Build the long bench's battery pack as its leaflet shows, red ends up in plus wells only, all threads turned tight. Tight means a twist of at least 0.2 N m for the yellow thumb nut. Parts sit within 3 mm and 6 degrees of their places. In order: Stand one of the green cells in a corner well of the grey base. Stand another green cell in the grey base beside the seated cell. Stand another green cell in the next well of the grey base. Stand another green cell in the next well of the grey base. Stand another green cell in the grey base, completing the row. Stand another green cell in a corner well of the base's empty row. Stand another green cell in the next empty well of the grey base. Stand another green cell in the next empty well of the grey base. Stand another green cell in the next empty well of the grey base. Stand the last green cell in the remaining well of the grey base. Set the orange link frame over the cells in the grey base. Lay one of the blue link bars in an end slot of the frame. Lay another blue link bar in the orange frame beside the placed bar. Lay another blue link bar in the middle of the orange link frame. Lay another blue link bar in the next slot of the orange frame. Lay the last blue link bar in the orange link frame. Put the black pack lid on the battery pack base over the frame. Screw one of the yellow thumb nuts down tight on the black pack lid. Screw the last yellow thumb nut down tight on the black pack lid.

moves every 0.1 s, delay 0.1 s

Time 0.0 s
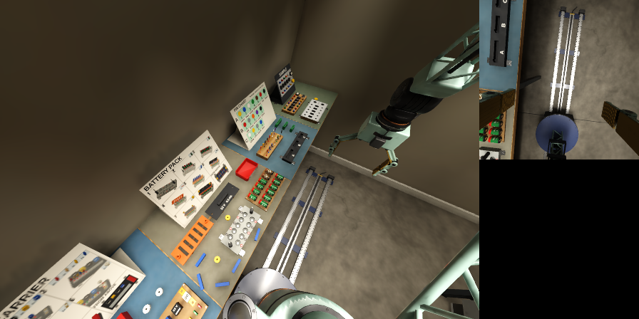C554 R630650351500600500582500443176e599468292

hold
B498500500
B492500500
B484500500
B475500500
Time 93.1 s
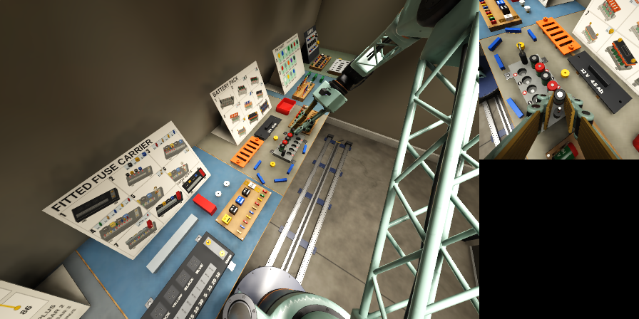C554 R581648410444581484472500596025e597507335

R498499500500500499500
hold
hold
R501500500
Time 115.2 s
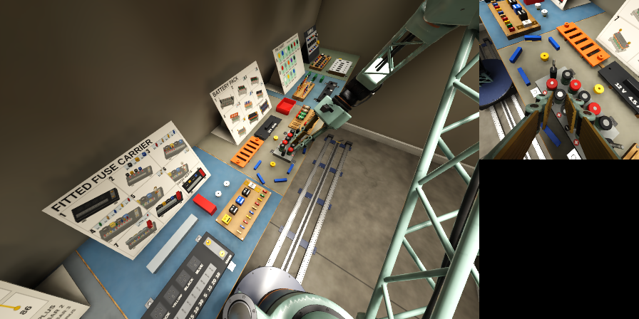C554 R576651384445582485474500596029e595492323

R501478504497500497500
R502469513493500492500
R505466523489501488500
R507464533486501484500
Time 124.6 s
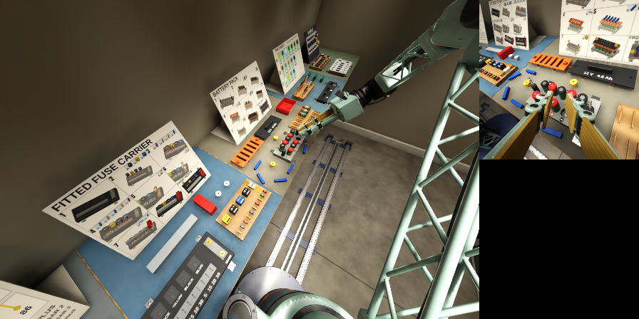C554 R585639398423563491523541588029e612506327

R509485520476531497500
R511489523476531498500
R513493527476530500500
R514498530476530502500
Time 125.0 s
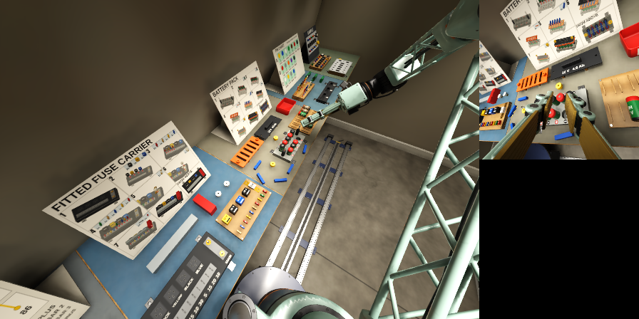C554 R590633408424564502557567548029e613504325

R514500531476531503500
R514500532477531504500
R513501532477531505500
R514501531477531505500
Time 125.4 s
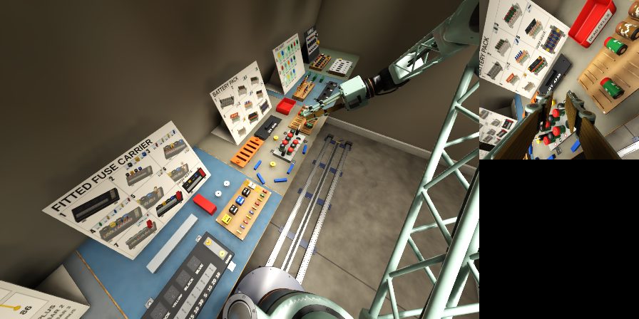C554 R596633421423563512562578491029e616509327

R513500531477531506500
R513500532477531507500
R514503531477531509500
R514504530477531510500
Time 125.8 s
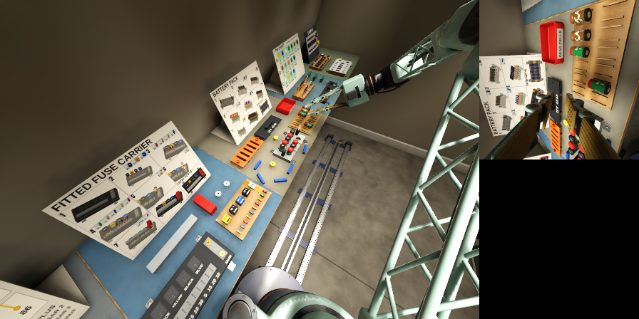C554 R602633435425562523538569439029e619514330

R513510527476532512500
R510517524475533514500
R509521521475533515500
R509521520475533515500
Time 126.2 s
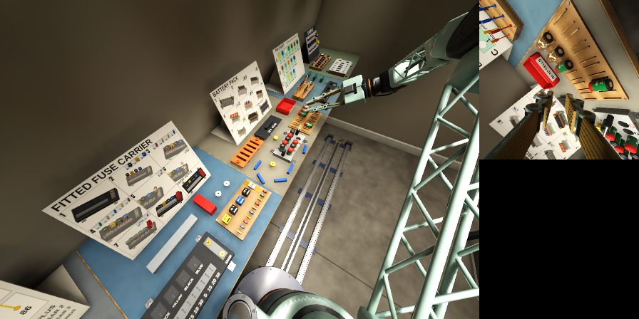C554 R607640446427559534490540409029e622521333

R508519517478530514500
R506517514482526511500
R504516510486520509500
R501515505489515507500
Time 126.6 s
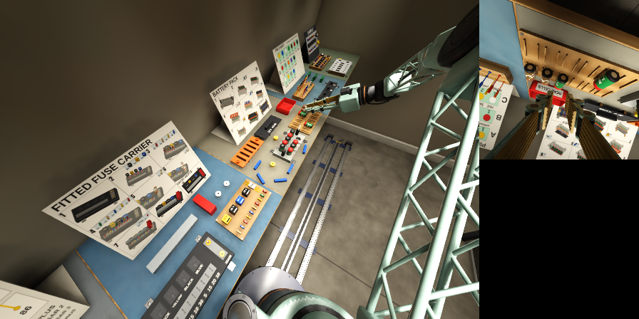C554 R610647452431557544451507413029e623525334

R501511502493510504500
R500504501
hold
hold
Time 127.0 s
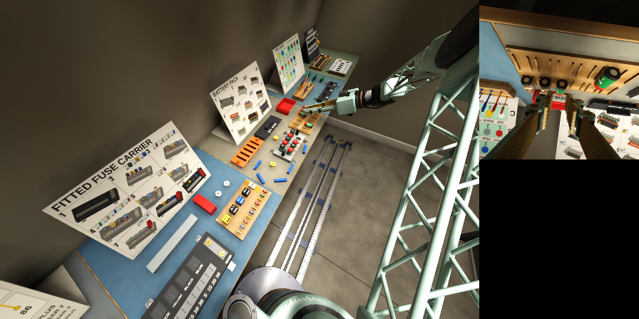C554 R610650453432557547443500418029e623525334

hold
R500502499
R499504499
R499505499
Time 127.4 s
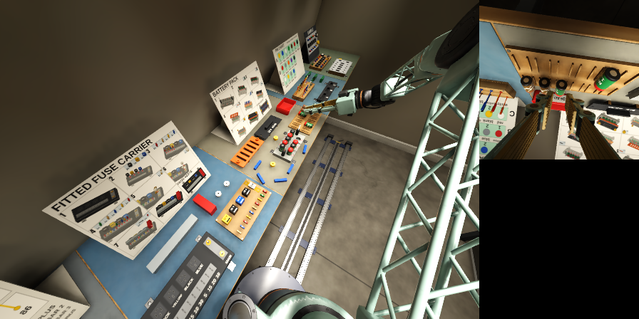C554 R610651453433557547443500418029e623525334

R499506500500501500500
R500506499
R499506499
R500505500
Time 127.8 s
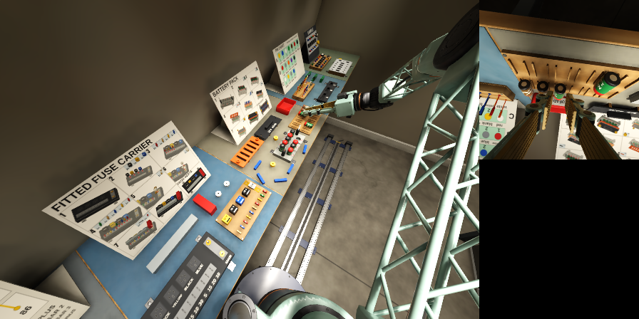C554 R609653452433557547443500418029e623526335

R500505500
R500506500
R500506500
hold
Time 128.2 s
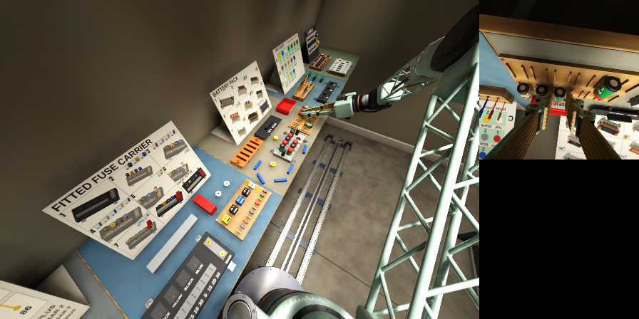C554 R609656452433557547443500418029e624528336

hold
hold
hold
R500500500500500500488
hold
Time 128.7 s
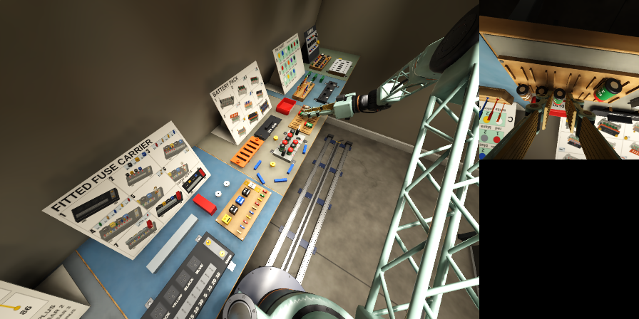C554 R609656452433557547443500418029e624528336

hold
hold
R499499500
R499490500503496497500
R500478499507491494490
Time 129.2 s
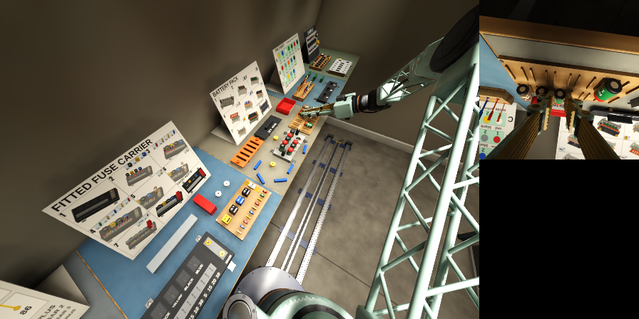C554 R609655452433557547443501418025e623527335

R499469494512484490500
R496465489517477487500
R493461485522471484500
R493457482525466481500
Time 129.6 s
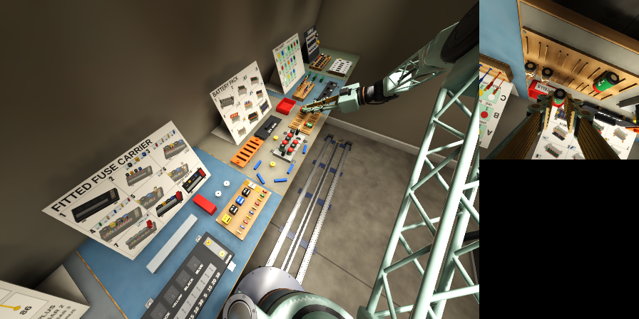C554 R608642449431560541470528409024e621518331

R492459479526464481500
R491464478525464482500
R490477476524465484500
R488489473523466486500
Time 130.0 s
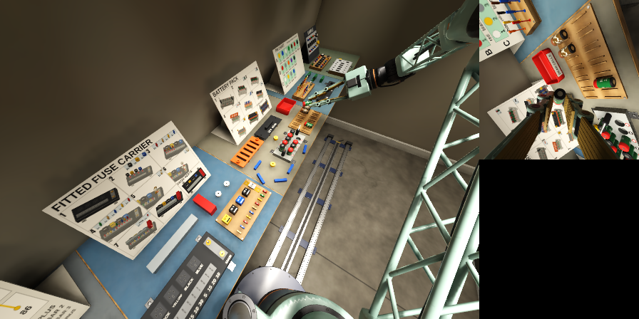C554 R604625440431566530529563428024e615506325

R488497472522467489500
R488499471521467490500
R488499471521466490500
R487500471521466490500
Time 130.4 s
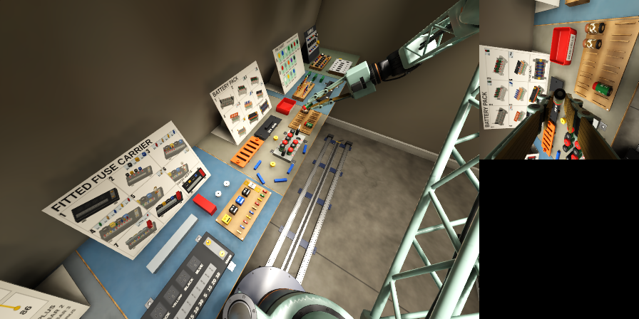C554 R599623428431570520566572476024e612499322

R488500471520465491500
R488500471520465492500
R488501472520465493500
R488501471520464494500
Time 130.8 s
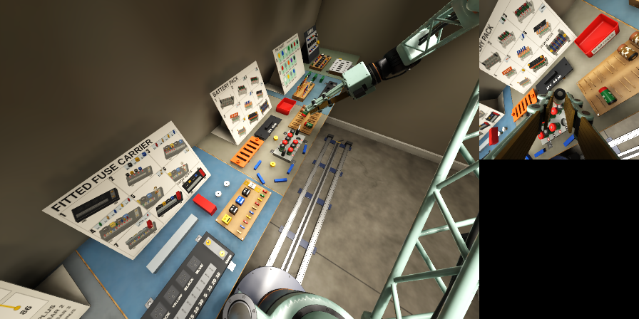C554 R594623415433574509572560535024e607493319

R489507475520464496500
R490513479519464497500
R492519482518464498500
R492521484518464498500
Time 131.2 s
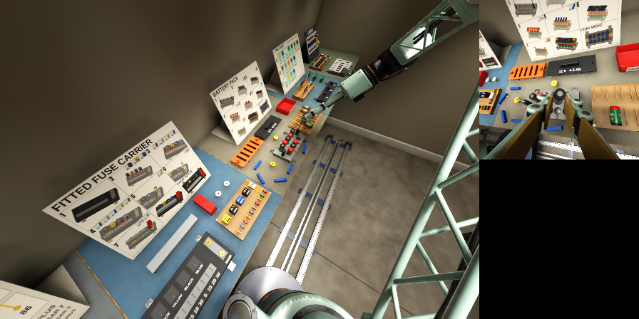C554 R590627405436577498542537583024e604493320

R492522486518465499500
R492522486517466499500
R495523488515471498500
R496523491512477499500
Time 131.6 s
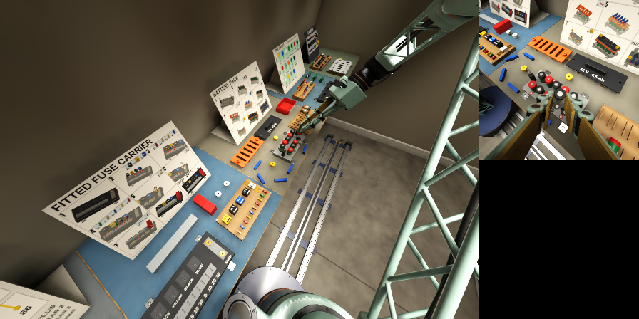C554 R586637399441580487493510599024e600496324

R497521496508485499500
R499520499505492499500
R500513499
R500504500501499500500
